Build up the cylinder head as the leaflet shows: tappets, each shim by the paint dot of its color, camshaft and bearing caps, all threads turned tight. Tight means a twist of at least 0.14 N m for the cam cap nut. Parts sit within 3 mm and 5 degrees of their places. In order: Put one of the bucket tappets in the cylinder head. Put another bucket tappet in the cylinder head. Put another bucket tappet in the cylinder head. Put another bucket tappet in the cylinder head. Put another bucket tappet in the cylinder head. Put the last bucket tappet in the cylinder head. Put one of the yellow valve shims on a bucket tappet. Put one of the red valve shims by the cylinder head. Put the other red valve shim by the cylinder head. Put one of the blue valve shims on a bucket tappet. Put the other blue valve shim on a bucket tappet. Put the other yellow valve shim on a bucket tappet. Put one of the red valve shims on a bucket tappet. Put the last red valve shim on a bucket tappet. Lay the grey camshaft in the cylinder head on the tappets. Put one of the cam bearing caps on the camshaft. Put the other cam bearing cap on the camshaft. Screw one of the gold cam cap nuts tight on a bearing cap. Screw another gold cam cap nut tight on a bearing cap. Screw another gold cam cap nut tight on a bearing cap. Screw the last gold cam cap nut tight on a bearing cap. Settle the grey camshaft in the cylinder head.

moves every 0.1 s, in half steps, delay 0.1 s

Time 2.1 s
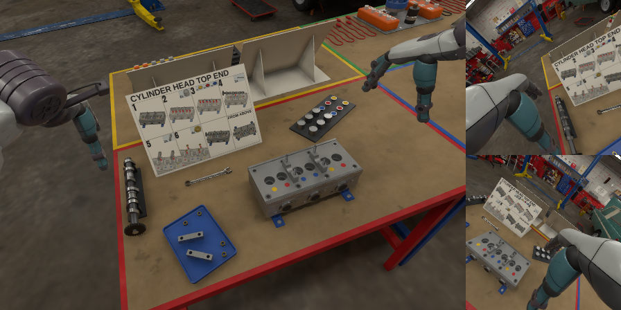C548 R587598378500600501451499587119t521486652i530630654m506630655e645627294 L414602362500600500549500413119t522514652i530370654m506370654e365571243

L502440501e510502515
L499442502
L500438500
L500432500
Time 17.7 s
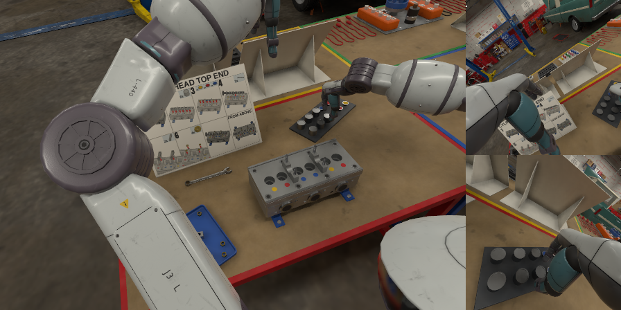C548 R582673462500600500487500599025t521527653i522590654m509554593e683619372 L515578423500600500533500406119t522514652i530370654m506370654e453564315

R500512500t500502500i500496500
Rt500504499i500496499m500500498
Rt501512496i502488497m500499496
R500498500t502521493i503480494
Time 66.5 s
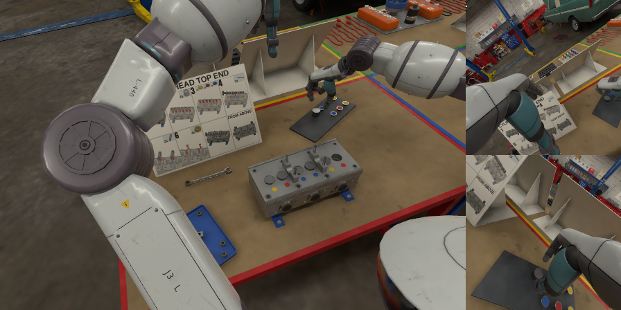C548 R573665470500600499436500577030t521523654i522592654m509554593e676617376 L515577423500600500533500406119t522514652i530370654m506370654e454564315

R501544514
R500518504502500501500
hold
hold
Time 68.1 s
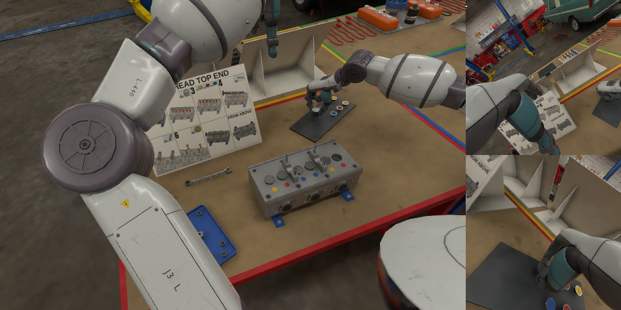C548 R573675472500600500436500577011t521536653i524581654m509554587e675622376 L515578423500600500533500406119t522514652i530370654m506370654e454564315

R499446481m500500496e507474495
R498446465m500500496e517474489
R499452452e525476484
R500462445t503521494m500500496
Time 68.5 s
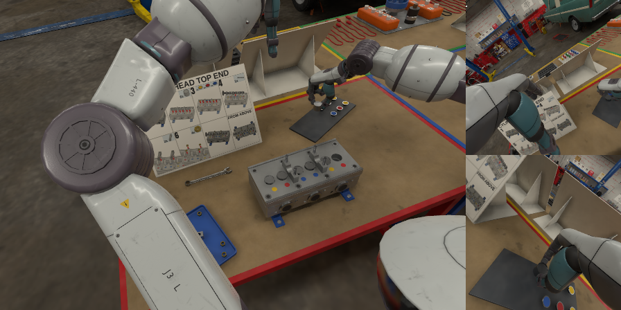C548 R573665466500600501436500577011t521536653i524581654m509554583e678618375 L515578423500600500533500406119t522514652i530370654m506370654e454564315

R499464447
R498470433
R495462420m500501498
R496458407e535480473 Le501500498
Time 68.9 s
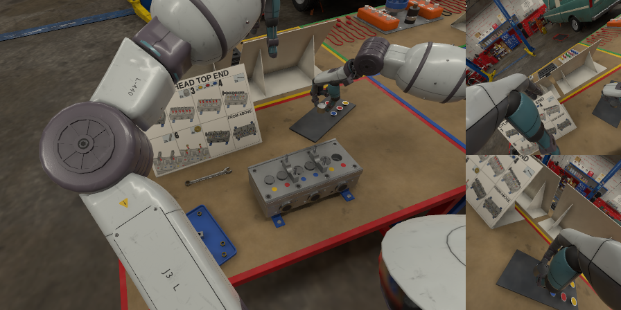C548 R573657452500600501436499577012t521536653i524581654m509555580e684615371 L515578423500600500533500406119t522514652i530370654m506370654e453564315

R495458400e536478472
R495460395e533482472
R494462397e529484475
R494466397e526488478
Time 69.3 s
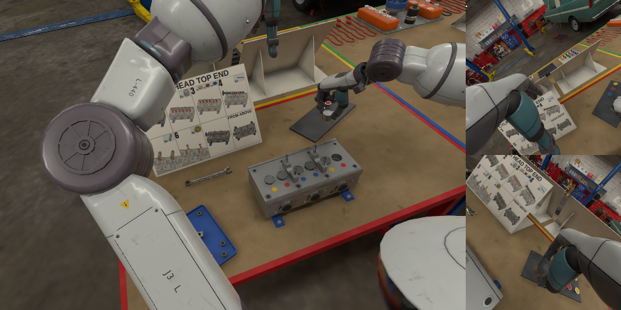C548 R572648428500600501436499577012t521536653i524581654m509555578e694610363 L515578422500600500533500406119t522514652i530370654m506370654e454564314

R494466397e523484478
R496474398
R495476404
R496488418
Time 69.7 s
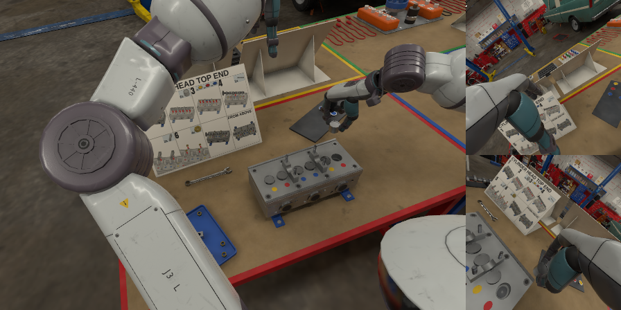C548 R571642408500600501436499577012t521536653i524581654m509555578e698608360 L515577423500600500533500406119t522514652i530370654m506370654e454564314

R497498435
R495516445e507494492
R496530452t504521494e508502493
R498540470e506514497
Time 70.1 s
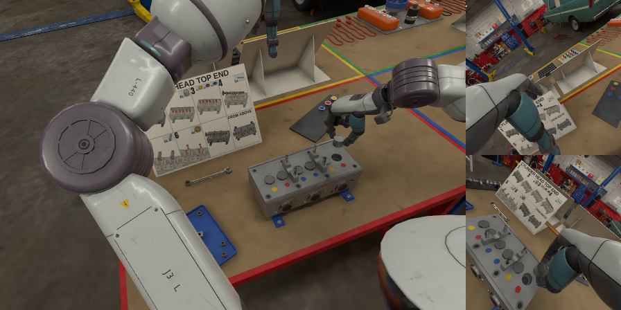C548 R570645393500600501436499577012t521536653i524581654m509555578e701608357 L515578423500600500533500406119t522514652i530370654m506370654e454564314

R500542487e506512497
R500526496e503508499
hold
hold
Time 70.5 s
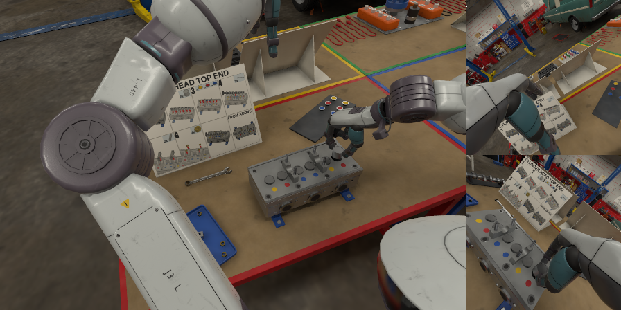C548 R570651391500600500436500577012t522536653i524581654m509555578e701610357 L515578423500600500533500406119t522514652i530370654m506370654e454564314

hold
R500502500501500498500
R498506499505500487500
R494510499509500475500
R494510499507500479500
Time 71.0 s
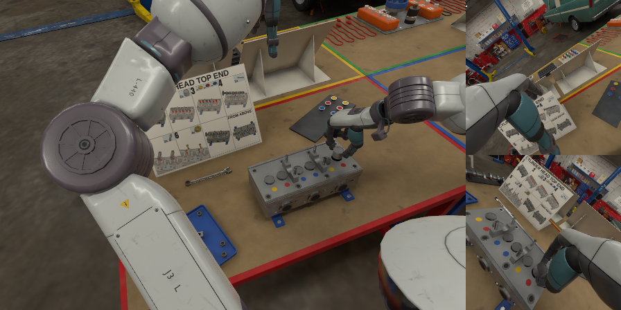C548 R570651391504600502436501577012t522536653i524581654m509555578e700609358 L515577423500600500533500406119t522514652i530370654m506370654e454564314

R496508500
R498504499
R499502497499500502500
R503504499495500513500
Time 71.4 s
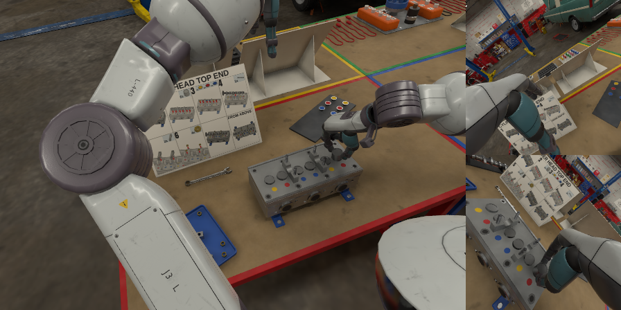C548 R570653391513599505436505577012t522536653i524581654m509555578e695607362 L515578423500600500533500406119t522514652i530370654m506370654e454564314

R507506504493500526500
R510508503493500521500
R506508501
R500508500
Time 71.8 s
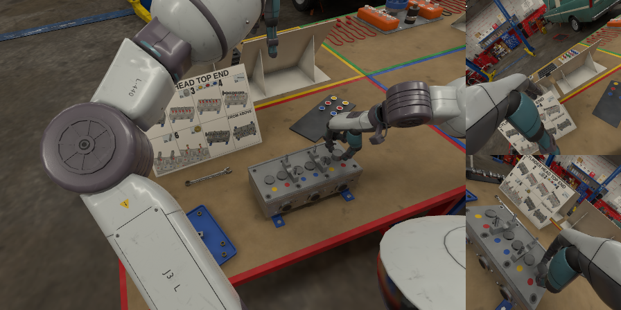C548 R570654391501600501436500577012t522536653i524581654m509555578e701612357 L515578423500600500533500406119t522514652i530370654m506370654e454564314

R498506499
hold
hold
R500500500t503517495i502483495
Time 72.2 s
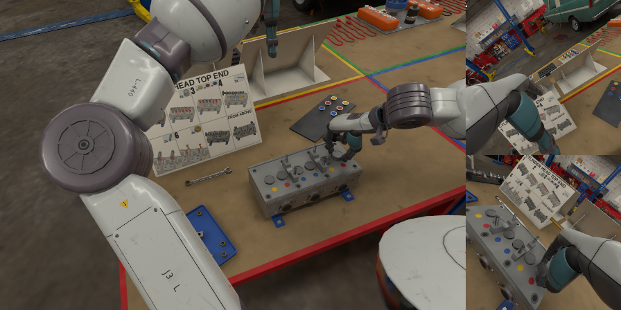C548 R570655391500600500436500577012t522536653i524581654m509555578e702613357 L515578423500600500533500406119t522514652i530370654m506370654e454564314

Rt501507499i500493499
Rt500499500i500501500
hold
Rt500499500
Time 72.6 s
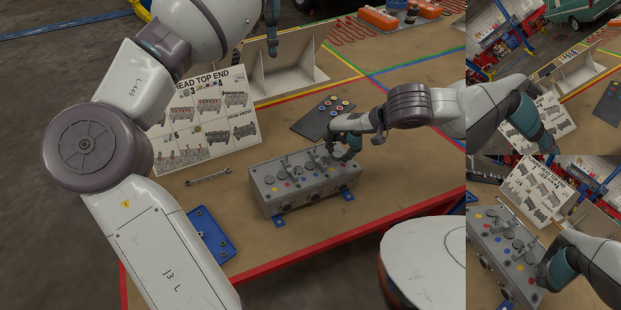C548 R570655391500600500436500577014t522535653i523582655m509555578e702613357 L515578423500600500533500406119t522514652i530370654m506370654e454564314

Ri500500499
Rt500498500i500502500
Rt500493500i499507500m500499504
Rt499490500i498510500m500498508
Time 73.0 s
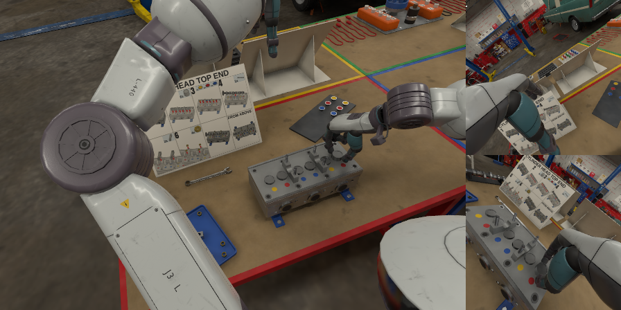C548 R570655391500600500436500577016t522533653i524583654m509555578e702613357 L515578423500600500533500406119t522514652i530370654m506370654e454564314

Ri498508500m500499511
Rt500496500i499503500
Rt500499500m500501506
hold
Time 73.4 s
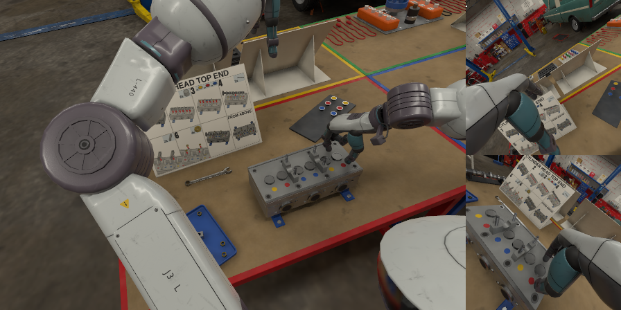C548 R570655391500600500436500577029t521524653i522593654m509554589e702613357 L515578423500600500533500406119t522514652i530370654m506370654e454564314

R500486500m499500503
R500470500e501484498
R500462500e499476497
R500460500e496480500
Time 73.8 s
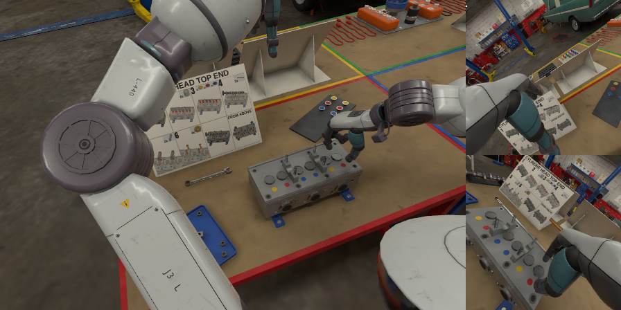C548 R570652391500600500436500577029t521524653i522592654m508554593e702611357 L515578423500600500533500406119t522514652i530370654m506370654e454564314

R500474500e497490501
Re500496500
R500500500
hold
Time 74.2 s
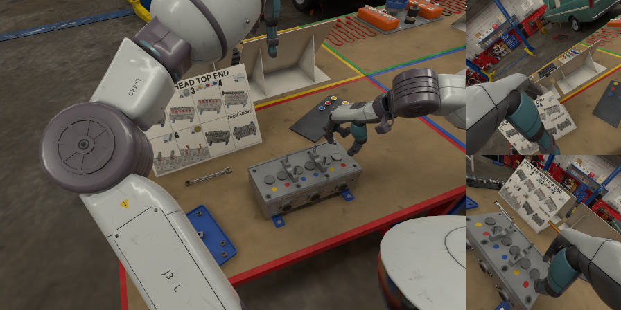C548 R570647391500600500436500577029t521524653i522592654m508554593e701608357 L515577423500600500533500406119t522514652i530370654m506370654e454564314

hold
Rt500497501i499505501
Rt500486502i499515502
Rt500473501i499528500
Rt500468498i500529498
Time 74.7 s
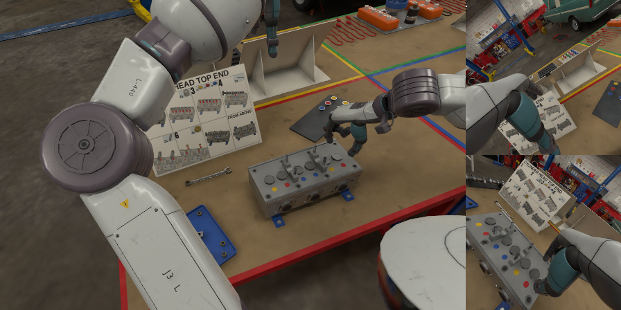C548 R570647391500600500436500577036t521520654i521598656m508554593e701608357 L515578423500600500533500406119t522514652i530370654m506370654e454564314

Rt500476497i501521497
Rt500487497i501510497
hold
hold
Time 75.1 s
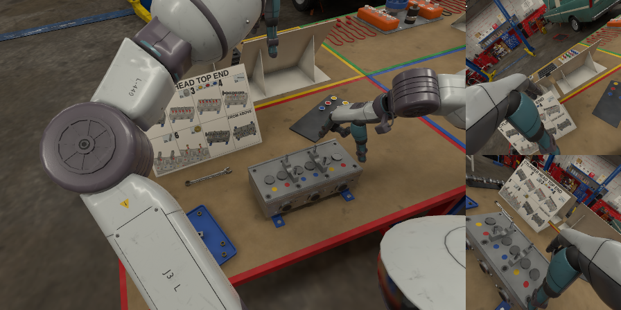C548 R570647391500600500436500577083t521488652i522627653m508554593e701608357 L515578423500600500533500406119t522514652i530370654m506370654e454564314

hold
hold
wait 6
R505488512t501508501i500497500
R511480526500502500500t501512501i500494500
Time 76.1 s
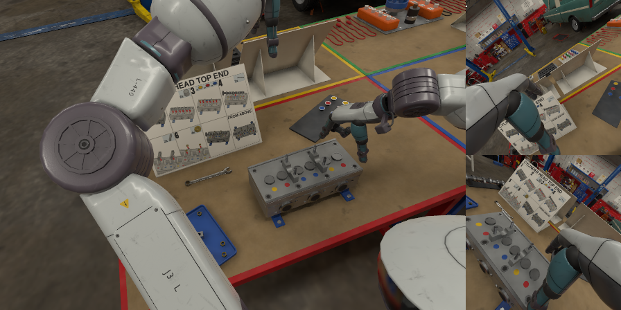C548 R570646391500600500436500577082t521486652i522624655m508554593e701608357 L515578423500600500533500406119t522514652i530370654m506370654e454564314

R519490544500506500500t500514501i500492500
R523506558500506500500t500512501i500493499
R522514560500506500500t499511500i499493499
R521516554502506501500t500511500i500491500
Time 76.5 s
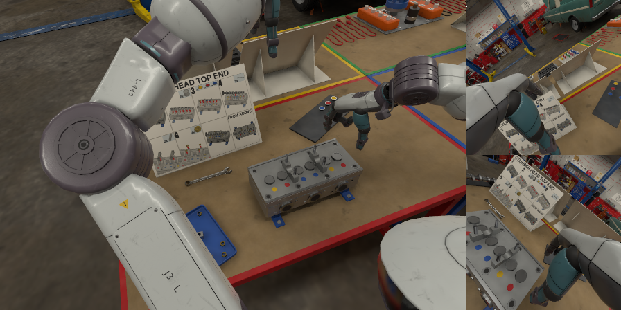C548 R575645401500600500439500579061t522503653i522613655m508554593e702609356 L515577423500600500533500406119t522514652i530370654m506370654e454564314

R522518555502506501500t500510496i500490496
R526520562501508498500t501510490i501489491
R530526575501510498500t502510484i502490485e502508501
R533530586502510501500t502508485i503491484e499510502
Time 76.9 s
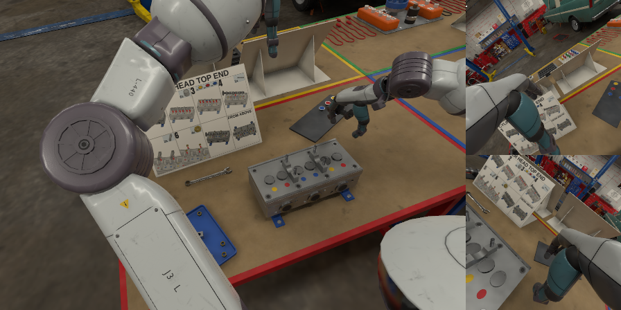C548 R581650417500600500444500583037t523519644i523597646m508554593e702612356 L515577422500600500533500406119t522514652i530370654m506370654e454564314

R537530588502510501500t501507489i502491489e499508502
R535528583500508500500t501507495i502491495
R528522570503508499500t500509498i501491499
R522520557503506499500t500509499i501495500
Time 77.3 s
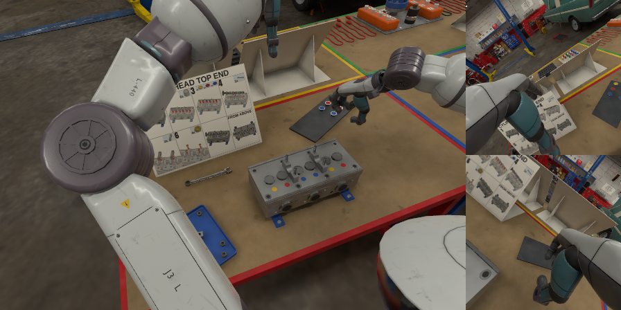C548 R587656433500600499449501586024t524526634i525587635m508554593e702614357 L515577423500600500533500406119t522514652i530370654m506370654e454564314

R521518554503506499500i500496501
R523518558502508501500t500501500i500498500
R528524570502508501500t500499500
R532530583500508500500t500501500e485504515
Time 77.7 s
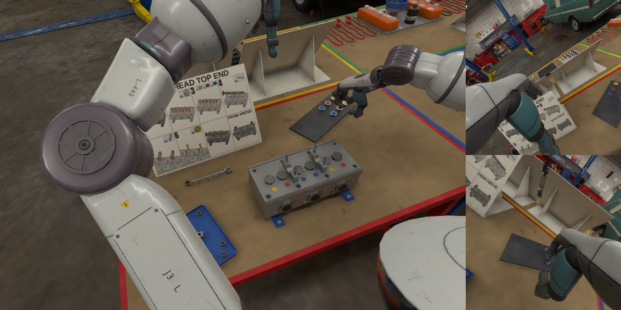C548 R592660446500600500453500588015t524533633i526582635m508554593e700616359 L515577423500600500533500406119t522514652i530370654m506370654e454564314

R536530590501510498500t500500499i500497499m500500499e479502518
R535528587503510499500t500501500i500499500m501500500e478508520
R531526573503510499500t500501500i500499500e479508518
R524522561503508499500i500501501e479508518
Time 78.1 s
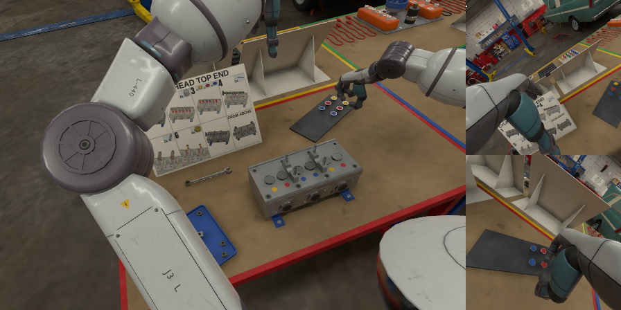C548 R600666465500600499460501591013t524534633i526581635m509554593e695617363 L515578423500600500533500406119t522514652i530370654m506370654e454564314

R522516557502506501500i500501500e480506516
R522522553502506501500e480504516
R522526557503506499500e476508519
R523534558503508499500e477514517
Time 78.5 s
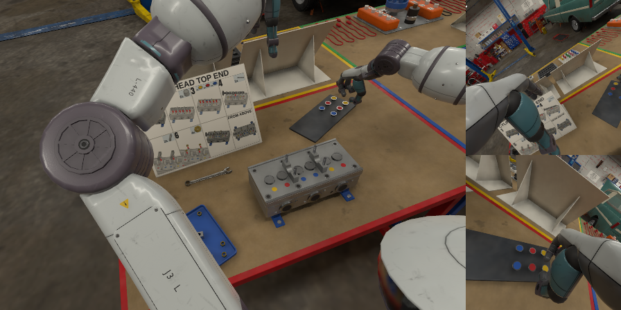C548 R605670478500600499464500593013t524535633i526581635m509554593e690618367 L515577423500600500533500406119t522514652i530370654m506370654e454564314

R517542543e480514516
R510542524
R502526508
hold
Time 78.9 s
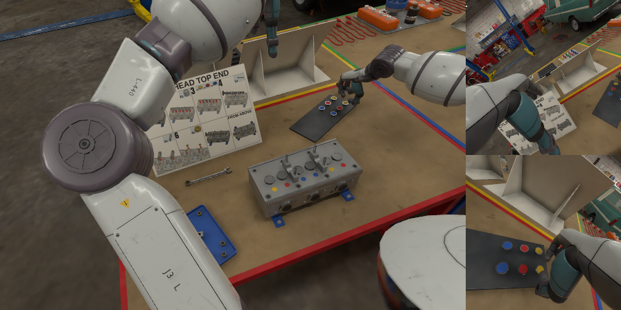C548 R608679486500600500467500594013t524535633i526582635m509554593e686622370 L515578423500600500533500406119t522514652i530370654m506370654e454564314

hold
R500500500500502500500
hold
R500500500500500500500
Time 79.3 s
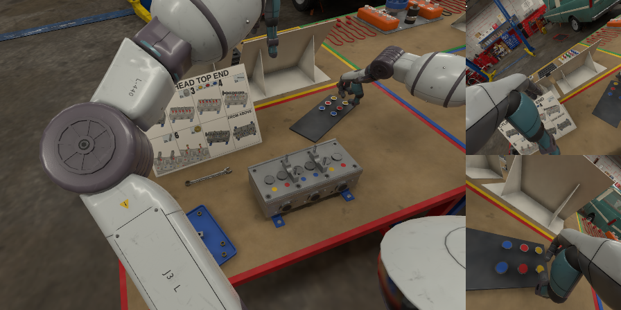C548 R608679486500600500468500595013t524535633i526582635m509554593e686622370 L515577423500600500533500406119t522514652i530370654m506370654e454564314

R500502500
R500510500
R497518501
R499518502
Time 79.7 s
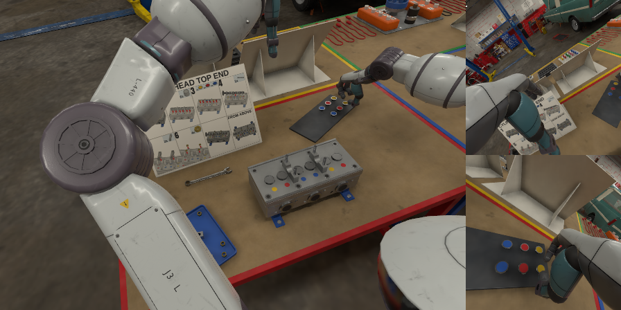C548 R608681486500600500467500595013t524535633i526582635m509554593e686623370 L515577423500600500533500406119t522514652i530370654m506370654e454564314

R499514502
R500508500
hold
hold
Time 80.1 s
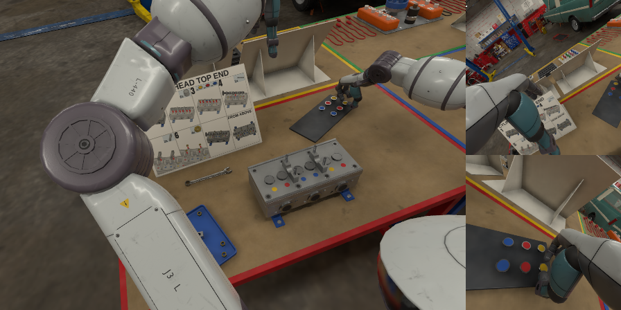C548 R607683486500600500467500595013t524535633i526582635m509554593e686624370 L515578423500600500533500406119t522514652i530370654m506370654e454564314

hold
Rt500501500i500499500
Rt500505500i500495500
hold
Ri501495500
Rt500497500i500499500
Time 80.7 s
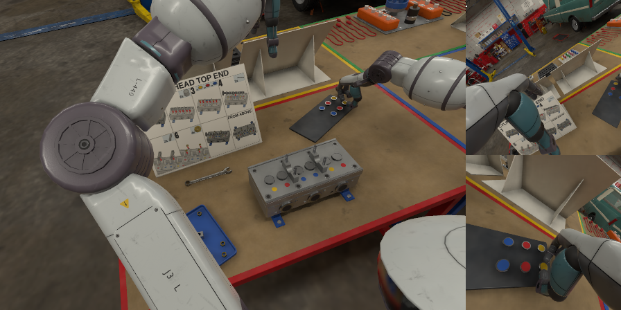C548 R607683486500600500467500595007t524538633i526578635m509554593e686624370 L515578423500600500533500406119t522514652i530370654m506370654e454564314

Rt500499499i500498499m500500498
R500500500t500501499m500499496
R500494500i501497499
R500486500t501503499m500500496
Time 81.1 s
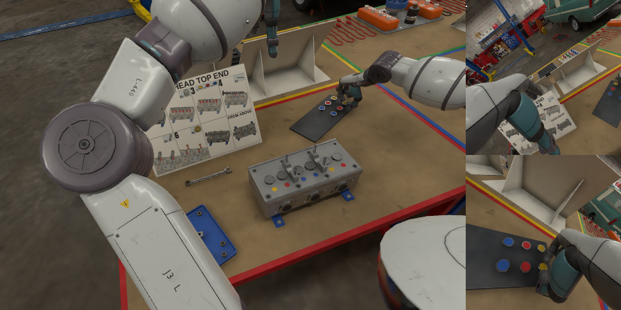C548 R607683486500600500467500595007t524538633i527576635m509553590e686623370 L515578423500600500533500406119t522514652i530370654m506370654e454564314

R496472495i500497499m500500496
R488460489t500503499i500497499m500500496
R473450474m500500496
R461450459m500500496e505472496
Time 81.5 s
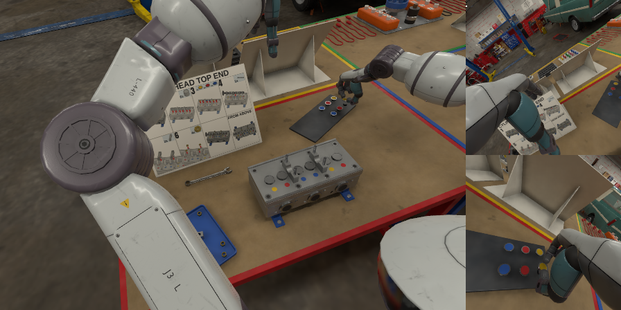C548 R605675483500600500467500595007t524538633i526576635m509554585e687621370 L515578423500600500533500406119t522514652i530370654m506370654e454564314

R451452448
R450454446m500501498
R456464451
R463472459
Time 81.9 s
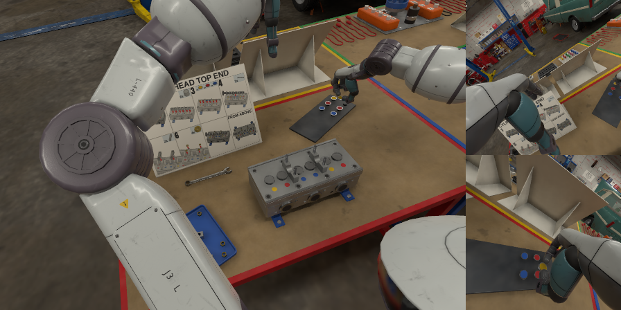C548 R595666473500600501467499595007t524538633i526576635m509554582e688617369 L515577422500600500533500406119t522514652i530370654m506370654e454564314

R459472458
R452466449e494480503
R443462437e493472501
R435462426
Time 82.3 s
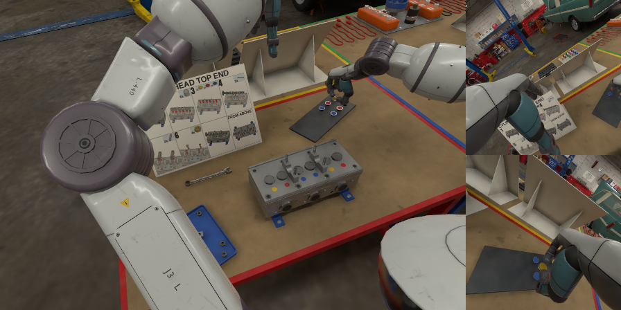C548 R586659463500600501468499595007t524538633i526576635m509555581e687614369 L515578423500600500533500406119t522514652i530370654m506370654e454564314

R431464422
R432466420
R434472419e479474509
R434476417
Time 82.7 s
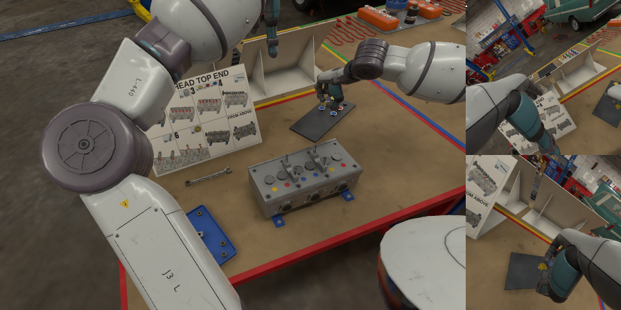C548 R571652445500600501468499595007t524538633i526576635m509555581e685610370 L515578423500600500533500406119t522514652i530370654m506370654e454564314

R432476416
R435480415
R435480415e462472516
R434480417e459468517
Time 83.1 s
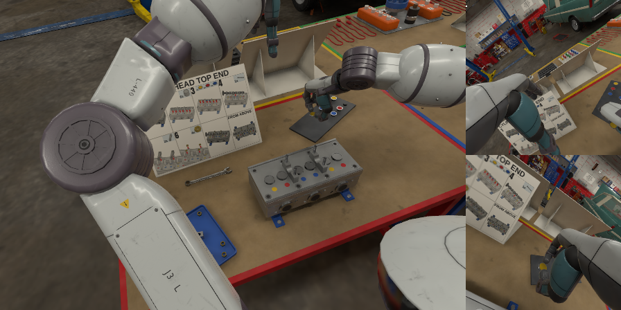C548 R555647424500600501468499595007t524538633i526576635m509555581e677604373 L515578423500600500533500406119t522514652i530370654m506370654e454564314

R432478416e453474520
R433480414e446474521
R435482415e439470520
R435484415e438468519
